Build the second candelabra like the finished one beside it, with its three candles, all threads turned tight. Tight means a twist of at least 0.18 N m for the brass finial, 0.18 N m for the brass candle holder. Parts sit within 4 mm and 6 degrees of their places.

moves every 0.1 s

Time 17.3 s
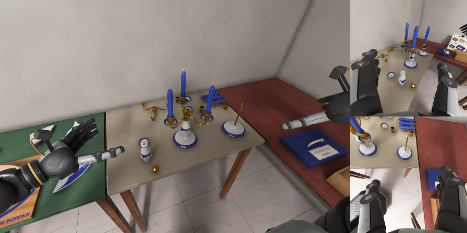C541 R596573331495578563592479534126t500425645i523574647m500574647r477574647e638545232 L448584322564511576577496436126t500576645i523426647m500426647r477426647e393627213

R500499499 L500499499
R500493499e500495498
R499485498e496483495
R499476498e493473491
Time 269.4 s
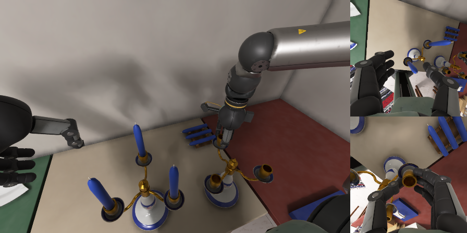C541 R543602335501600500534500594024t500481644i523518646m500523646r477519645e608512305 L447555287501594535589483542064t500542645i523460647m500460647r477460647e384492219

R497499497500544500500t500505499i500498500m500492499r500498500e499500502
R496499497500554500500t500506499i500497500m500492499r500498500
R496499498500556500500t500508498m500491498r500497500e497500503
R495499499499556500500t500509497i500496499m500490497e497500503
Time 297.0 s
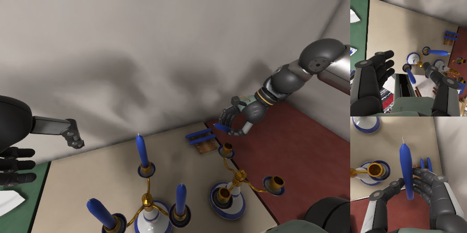C541 R549597344451587506478480595014t500484644i523515646m500515646r477514646e633552287 L447555287501594535589483542064t500542645i523460647m500460647r477460647e383493219

R511481478495500511500
R508484483496500508500e507510482
R507487487497500506500e506502486
R509485482496499508500e506503480
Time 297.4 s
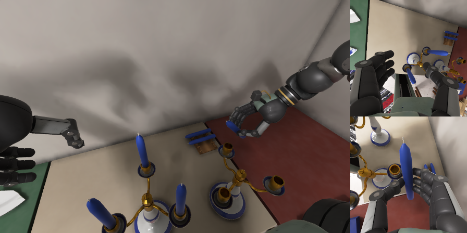C541 R553590336440580502480483597014t500484644i523515646m500515646r477514646e637558279 L447555287501594535589483542064t500542645i523460647m500460647r477460647e383492219

R513478474495499513500e509507470
R517473469494500516500e509508463
R518471467493500516500e507503461
R518470466493499516500e506497460
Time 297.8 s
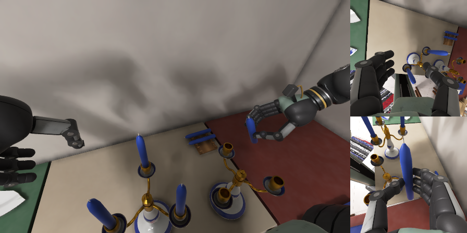C541 R560580324424565495483488598014t500484644i523515646m500515646r477514646e640561263 L447555287501594535589483542064t500542645i523460647m500460647r477460647e383492220

R517471466494499516500e504493457
R517471466494499516500e501487453
R518474464494499516500e498484450 L499500499
R518486464493498515500e495482453
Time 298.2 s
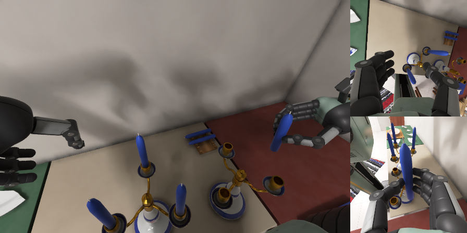C541 R568568309411545489484493599014t500484644i523515646m500515646r477514646e641556242 L447555287501594534589483542064t500542645i523460647m500460647r477460647e383493220

R517502466493498516500e492479456
R513517474494499514500e490477466
R507526485496499510500e495481484
R503526493497499506500
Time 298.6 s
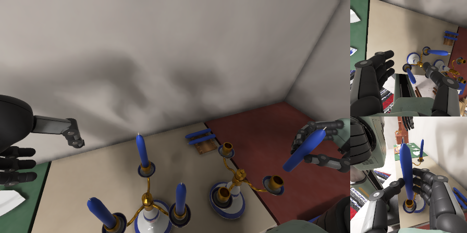C541 R573573299404525484483499599014t500484644i523515646m500515646r477514646e638548228 L447555287501594535589483542064t500542645i523460647m500460647r477460647e383493220

R500519497
R499513498500500501500
R499507498
R499504498500500500500t500527486i500483493m500482493r500484493
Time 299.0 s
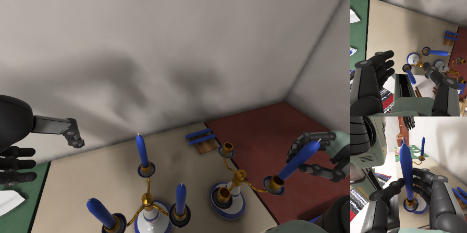C541 R574579298404521484483499599014t500484644i523515646m500515646r477514646e638547229 L447555287501594535589483542064t500542645i523460647m500460647r477460647e383492220

R499501499
hold
hold
hold
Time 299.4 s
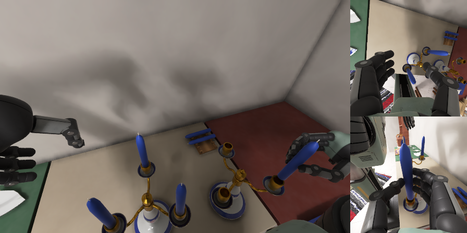C541 R574579298404521483483499599014t500484644i523515646m500515646r477514646e638547229 L447555287501594535589483542064t500542645i523460647m500460647r477460647e383493220

R499502498499500500500
R499505498
R499504499499500500500
R499503499
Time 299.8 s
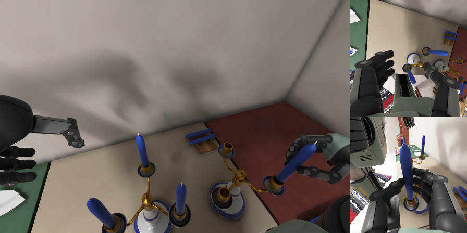C541 R573581298404521483483501599014t500484644i523515646m500515646r477514646e638547230 L447555287501594535589483542064t500542645i523460647m500460647r477460647e383493220

hold
hold
hold
R498499499
hold
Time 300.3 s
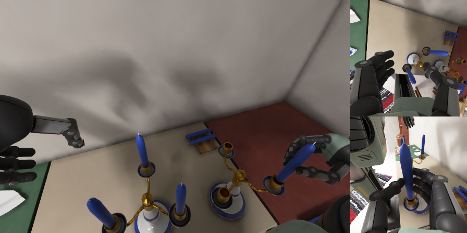C541 R573582298404521483483501599014t500484644i523515646m500515646r477514646e638547230 L447555287501594535589483542064t500542645i523460647m500460647r477460647e383492220

R498500499
R499501499
R499503499
R499503499
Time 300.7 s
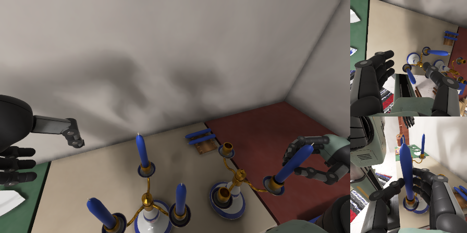C541 R573583298404521483483501599014t500484644i523515646m500515646r477514646e638547230 L447555287501594535589483542064t500542645i523460647m500460647r477460647e383492220

R500503498
R500503498
R499502499
hold
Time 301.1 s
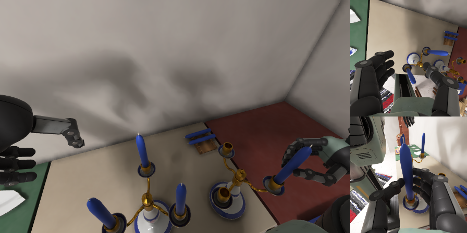C541 R573584298404521483483501599014t500484644i523515646m500515646r477514646e638547231 L447555287501594535589483542064t500542645i523460647m500460647r477460647e383493220

hold
hold
R500504498
R500509498
R499509499
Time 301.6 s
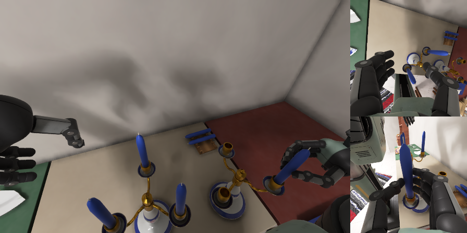C541 R573587298404521483483501599014t500484644i523515646m500515646r477514646e638547231 L447555287501594535589483542064t500542645i523460647m500460647r477460647e383493220

R499506499
hold
hold
hold
R499499499500499500500t500514495i500491497m500491497r500492497
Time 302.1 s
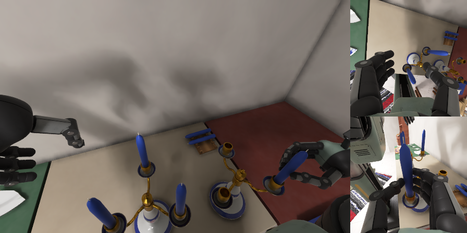C541 R573588298404521483483501599014t500484644i523515646m500515646r477514646e638547232 L447555287501594535589483542064t500542645i523460647m500460647r477460647e383493220

Rt500501500i500499500m500499500r500499500
Rt500499500i500501500m500501500r500501500
R499499498500501500500
Rt500500499i500501499m500501499r500501499
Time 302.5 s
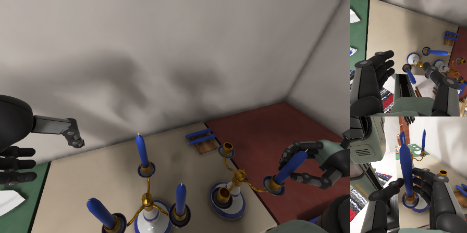C541 R573588298404520483483501598018t500481645i523516647m500517647r477516646e638547232 L447555287501594535589483542064t500542645i523460647m500460647r477460647e383492220

Rm500501500r500501500
R500499499t500496500i500505500m500505500r500506500
Rt500491500i500508500m500508500r500509500
Rm500507500r500508500
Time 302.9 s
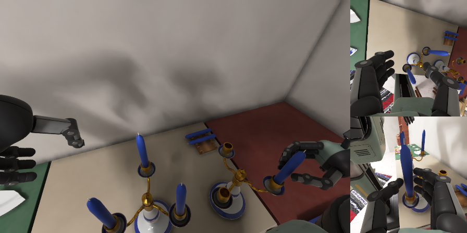C541 R573588298404520483483501599025t500478644i523520646m500521647r477520646e638547232 L447555287501594535589483542064t500542645i523460647m500460647r477460647e383492220

R499499498500499500500t500495500
hold
hold
R499500499
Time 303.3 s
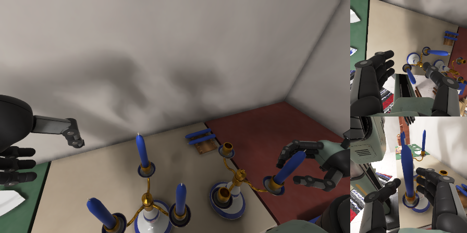C541 R573588298404520482482501598034t500473644i523525646m500525647r477525646e639546232 L447555287501594535589483542064t500542645i523460647m500460647r477460647e383492220

hold
hold
hold
R509497500
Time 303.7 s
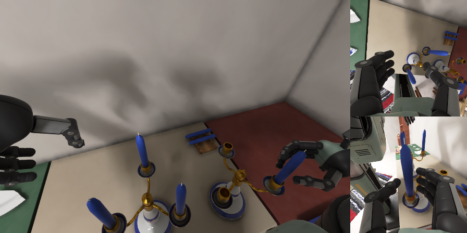C541 R573588298404520482482501598034t500473644i523525646m500525647r477525646e639546233 L447555287501594535589483542064t500542645i523460647m500460647r477460647e383492220

R517495502
R517495502
R513496501
R509497500501499500500
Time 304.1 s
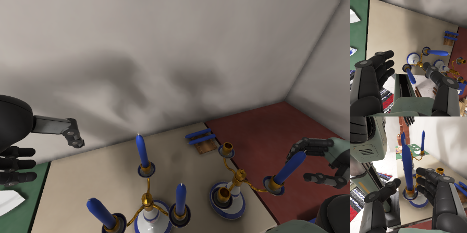C541 R580587299404520482482501598034t500473644i523525646m500525647r477525646e638538237 L447555287501594535589483542064t500542645i523460647m500460647r477460647e383492220

R505497500
hold
R500499499
hold
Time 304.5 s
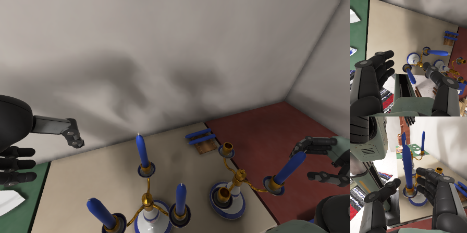C541 R582586300404520482482501598034t500473644i523525646m500525647r477525646e638535239 L447555287501594535589483542064t500542645i523460647m500460647r477460647e383493220

hold
hold
R499502501500501499500
R501510508500501496500
R503521519499502492500e506514515
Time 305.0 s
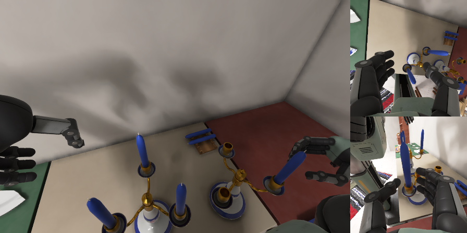C541 R582588302404523483482501598034t500473644i523525646m500525647r477525646e638536241 L447555287501594535589483542064t500542645i523460647m500460647r477460647e383493220

R505532531499504488500e507522521
R507541542499506484500e507528527
R508545550498508481500e504528533
R509544557499509479500e501526538
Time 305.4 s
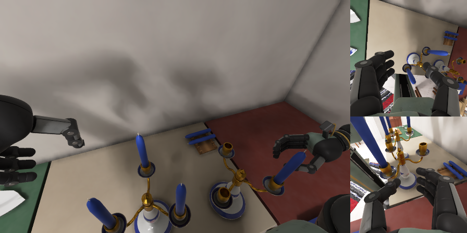C541 R585606320410543489491507599034t500473644i523525646m500525647r477525646e641547253 L447555287501594535589483542064t500542645i523460647m500460647r477460647e383493220

R510540559499510478500e498522540
R510534559500511478500e495518538
R510525554501510480500e493512535
R510517545501509483500e493508530
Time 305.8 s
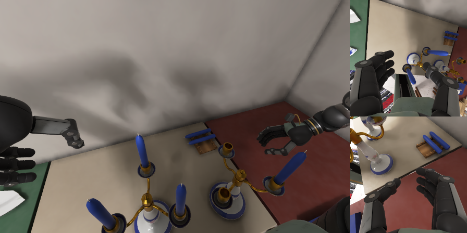C541 R590621345426568500507508599035t500473644i523525646m500525647r477525646e639555270 L447555287501594535589483542064t500542645i523460647m500460647r477460647e383493219

R508510534501507486500e494505524
R505504520501505491500
R502500508
hold
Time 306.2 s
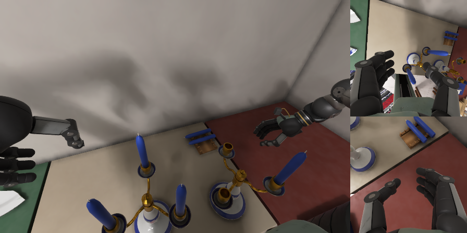C541 R592625356437577506516505599035t500473644i523525646m500525647r477525646e637556277 L447555287501594535589483542064t500542645i523460647m500460647r477460647e383493219

hold
R500499499
hold
R497499500
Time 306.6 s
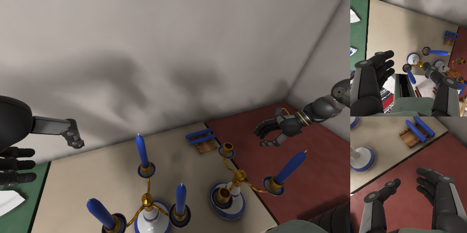C541 R592625356437577506516505599035t500473644i523525646m500525647r477525646e637556277 L447555287501594535589483542064t500542645i523460647m500460647r477460647e383493219

R489499502500498498500
R477500506499496495500
R465499510499495493500
R456497513500494491500
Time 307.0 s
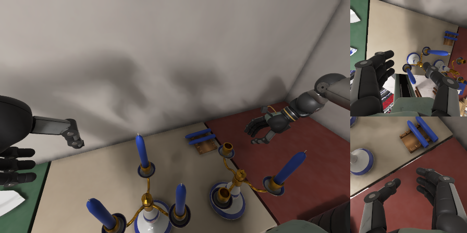C541 R582625359443582502510505599035t500473644i523525646m500525647r477525646e635556283 L447555287501594535589484542064t500542645i523460647m500460647r477460647e383493219

R449494514502493488500
R445489515504492485500e480490539
R446484515507493483500e475483540
R446478515511493482500e472475539
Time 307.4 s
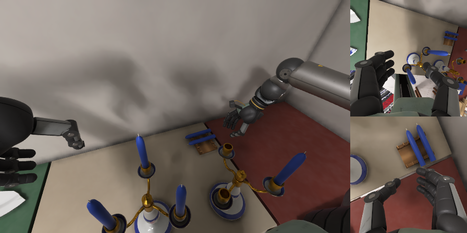C541 R559621366463593504500496600035t500473644i523525646m500525647r477525646e626552299 L447555287501594535589484542064t500542645i523460647m500460647r477460647e383492219

R451476513513494482500e471473535
R457471513516495483500e469470531
R463471511517497485500e471469524
R471472508516498488500e474469517
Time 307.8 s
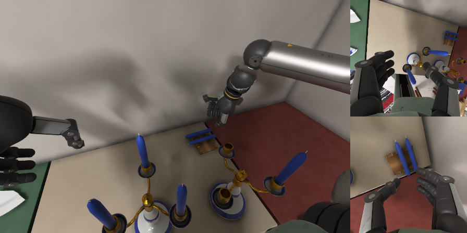C541 R543609372486596525490474596035t500473644i523525646m500525647r477525646e614539312 L447555287501594535589484542064t500542645i523460647m500460647r477460647e384492219

R477475506515498490500e477474513
R484480504512498493500e482479508
R490486502508498496500e487487505
R495492501504499498500
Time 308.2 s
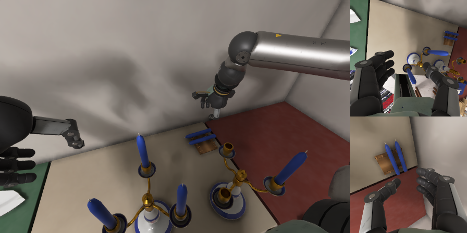C541 R537601375494592539484460590035t500473644i523525646m500525647r477525646e607529316 L447555287501594535589483542064t500542645i523460647m500460647r477460647e384492219

hold
hold
hold
hold
R499500498499499498500
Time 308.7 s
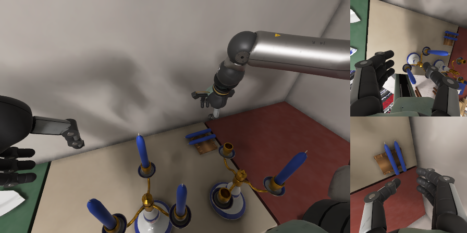C541 R537601375494592540484460590035t500473644i523525646m500525647r477525646e606529316 L447555287501594535589483542064t500542645i523460647m500460647r477460647e383492219

R498504498497498496500i500499500m500498500r500499500e488492506
R498521499496497493500i500501500m500499500r500501500e483496511
R498540499496495492500t500506499i500497500m500497499r500497500e479505516
R497550499494494491500t500500501i500499500m500499500r500500501
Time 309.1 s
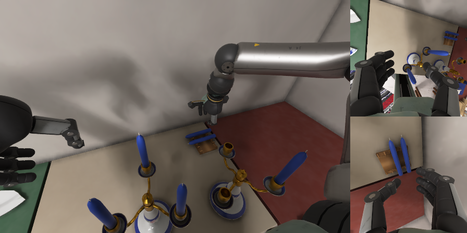C541 R536613375502594533475468591031t500475644i523524646m500523646r477524646e600528320 L447555287501594535589483542064t500542645i523460647m500460647r477460647e384492219

R498548499494495491500t500501500i500500501
R499540498495496492500t500508498i500496499m500495499r500496499
R499529498497496494500t500501500i500499500m500499500r500498500
R499519498498497496500t500504499i500497499m500498499r500497499
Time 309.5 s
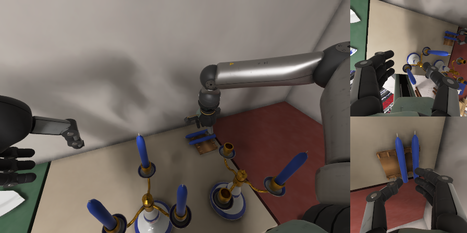C541 R535629374511596527466478591025t500478644i523522646m500521646r477522646e591534327 L447555286501594535589483542064t500542645i523460647m500460647r477460647e384492219

R500513498t500497502i500501501m500502501r500500501
R500508499499500499500t500498501
R500505499
R500502499
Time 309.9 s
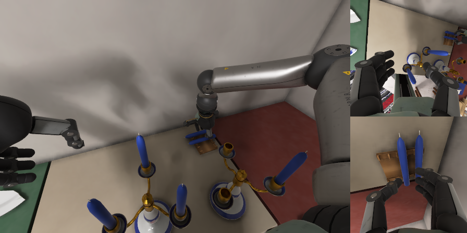C541 R535633374512596526465480592028t500477645i523523647m500522647r477522647e588536329 L447555286501594535589483542064t500542645i523460647m500460647r477460647e384492219

R500500499t500499500
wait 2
R499508499501499500500e496501502
R498518498
R498523498
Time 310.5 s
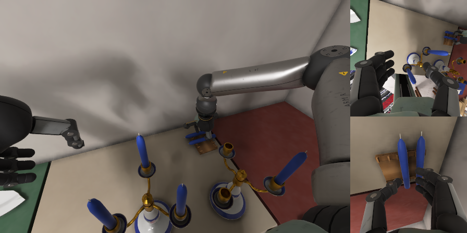C541 R535637374512596527464479591029t500476645i523523647m500523647r477522647e587537330 L447555287501594535589483542064t500542645i523460647m500460647r477460647e384492219

R500521498
R500516499
R500512499
R500507499
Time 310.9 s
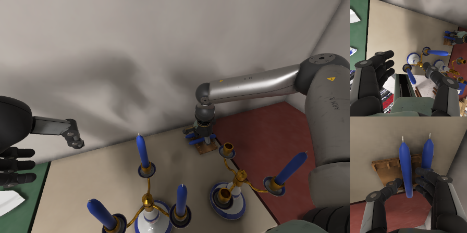C541 R535645374512596526464479591029t500476645i523523647m500523647r477522647e586541331 L447555286501594535589483542064t500542645i523460647m500460647r477460647e384492219

R500504498
R500501499
hold
Rt500502500i500497500m500498500r500497500
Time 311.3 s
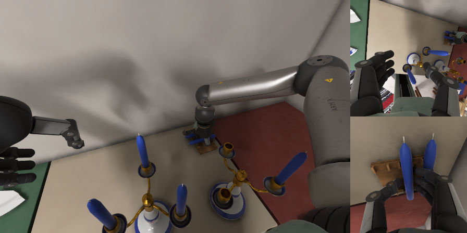C541 R535646374512596526464479591029t500476645i523523647m500523647r477522647e586542331 L447555286501594535589483542064t500542645i523460647m500460647r477460647e384492219

R500499499t500505500i500494500m500494500r500494500
Rt500508500r500494500
Rt500505500i500494500m500495500r500494500
Rt500505500i500494500m500494500r500494500
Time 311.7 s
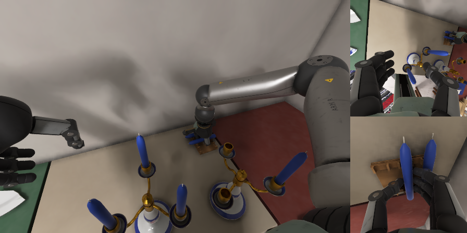C541 R535646374512596526464479591019t500481645i523517647m500518647r477517647e586542331 L447555286501594535589483542064t500542645i523460647m500460647r477460647e384492219

Rt500501499i500499499m500499499r500498499
Rt500513495i500494497m500494497r500493497
Rt500524488i500488495m500488495r500488494
Rt500529485i500485494m500485494r500485494
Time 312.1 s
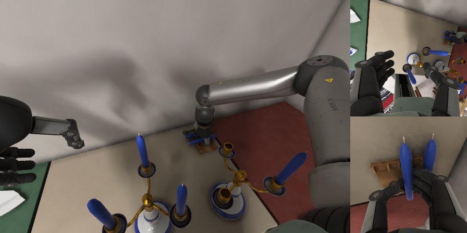C541 R535646374512596526464479591016t500483644i523516646m500516646r477515647e586542331 L447555286501594535589483542064t500542645i523460647m500460647r477460647e384492219

Rt500529485i500485494m500485494r500485494
Rt500528485i500484494m500484494r500484494
Rr500484493
hold
R500497499
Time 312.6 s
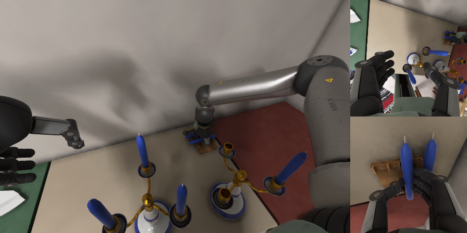C541 R535646374512596526464479591014t500484644i523516646m500516646r477514646e586542331 L447555286501594535589483542064t500542645i523460647m500460647r477460647e384492219

R500488499
R500477499
R500467498498499501500e506482494
R500461498496498503500e508480492
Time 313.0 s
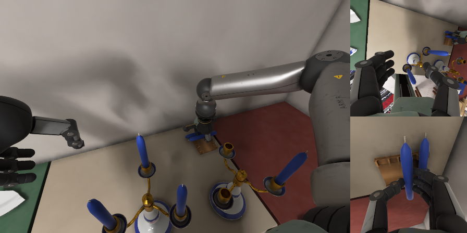C541 R535638374511596526464480591014t500484644i523516646m500516646r477514646e588538329 L447555286501594535589483542064t500542645i523460647m500460647r477460647e384492219

R500454496494497504500e511481490
R500451492492497505500e514482488
R500451487490496507500e513478486
R500452481489495508500e513476484
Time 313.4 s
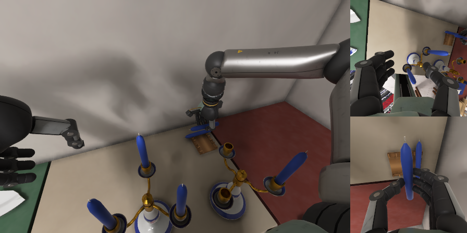C541 R535618370502599515461487591014t500484644i523516646m500516646r477514646e594529324 L447555286501594535589483542064t500542645i523460647m500460647r477460647e384492219

R500454475488495509500e515480483
R500460471487495509500e514483483
R500465467487494510500e515488484
R500468463487494510500e517490483
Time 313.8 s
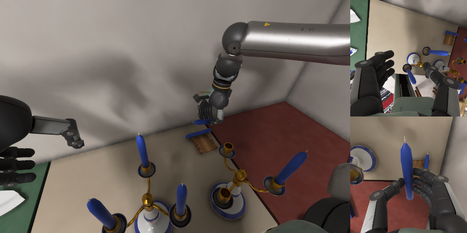C541 R535600358488599497454498589014t500484644i523516646m500516646r477514646e602521316 L447555287501594535589483542064t500542645i523460647m500460647r477460647e384492219

R500472460487494510500e518493482
R500474458487494511500e519499483
R500475459488495511500e520506485
R500475459489495511500e519508486
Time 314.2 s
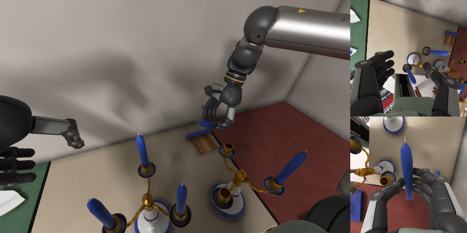C541 R534589341474594478447505585014t500484644i523516646m500516646r477514646e610521308 L447555287501594535589483542064t500542645i523460647m500460647r477460647e384492219

R500474457489495511500e519504482
R499474457489495510500e518505483
R499474456489495510500e518511485
R499474455490496511500e519518485
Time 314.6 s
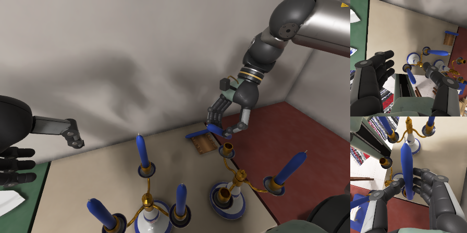C541 R534578322462584461440509579014t500484644i523516646m500516646r477514646e619525300 L447555287501594535589483542064t500542645i523460647m500460647r477460647e383492219

R500475455490496511500e519523486
R500477456489496511500
R500482459488495513500
R500489463488495515500
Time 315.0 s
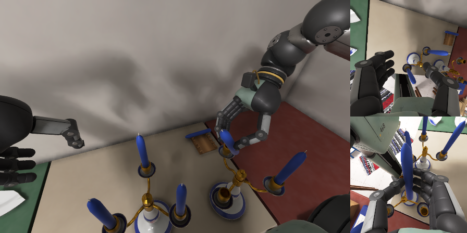C541 R534568303451569447433509574014t500484644i523516646m500516646r477514646e628536294 L447555287501594535589483542064t500542645i523460647m500460647r477460647e383493220

R500499469487496516500
R500508475487496516500
R500516483487496517500
R500521488488497517500
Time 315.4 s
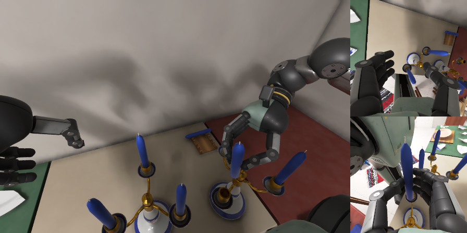C541 R534570292441544432426506568014t500484644i523516646m500516646r477514646e634554286 L447555287501594535589483542064t500542645i523460647m500460647r477460647e383493220

R500521493490498514500
R500518496493498510500
R499513498495499507500
R499509498497500505500
